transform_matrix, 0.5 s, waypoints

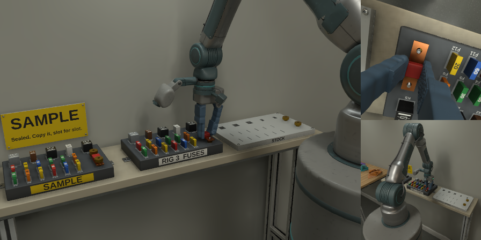R 558 17 36, 0 5 -100, 19 98 5, 21. Base. Camera -322 745 489, 76 -56 -34, -59 -80 -2
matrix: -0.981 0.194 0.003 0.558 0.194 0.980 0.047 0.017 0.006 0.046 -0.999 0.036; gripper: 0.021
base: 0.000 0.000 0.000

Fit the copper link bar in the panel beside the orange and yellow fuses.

matrix: -0.979 0.202 0.003 0.559 0.202 0.978 0.049 0.017 0.007 0.049 -0.999 0.031; gripper: 0.036
base: 0.000 0.001 0.000
